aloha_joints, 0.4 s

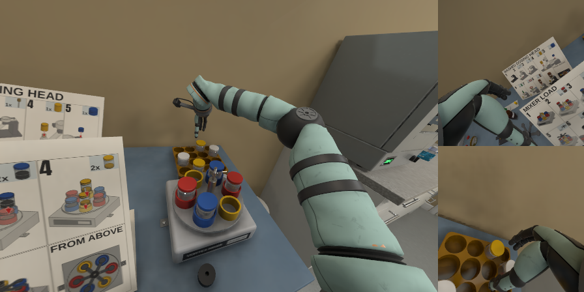R joints 127 65 -106 66 -124 90 -133, 711 -365 153, 0 1 -100, 69 -72 -1, 63, tips 13 1 105, 18 78 106, 3 77 105. L joints 156 79 -73 83 160 -146 99, 457 266 455, 0 0 -100, -100 0 0, 81, tips 13 10 103, 18 -89 104, 3 -90 105. Torso joints 112. Base. Head -38 15. Camera 240 -58 415, 64 -59 -49, -58 -79 19
[2.730, 1.386, -1.279, 1.446, 2.791, -2.548, 1.719, 1.00, 0.013, 0.010, 0.103, 0.018, -0.089, 0.104, 0.003, -0.090, 0.105, 2.222, 1.141, -1.847, 1.154, -2.167, 1.578, -2.323, 0.79, 0.013, 0.001, 0.105, 0.018, 0.078, 0.106, 0.003, 0.077, 0.105, 0.112, 0.000, 0.000, 0.000, -0.662, 0.262]

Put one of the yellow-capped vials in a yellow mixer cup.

[2.732, 1.387, -1.281, 1.446, 2.793, -2.550, 1.721, 1.00, 0.013, 0.010, 0.103, 0.018, -0.089, 0.104, 0.003, -0.090, 0.105, 2.014, 1.053, -1.744, 0.816, -2.023, 1.304, -2.579, 0.79, 0.013, 0.001, 0.105, 0.018, 0.078, 0.106, 0.003, 0.077, 0.105, 0.112, 0.000, 0.000, 0.000, -0.661, 0.262]
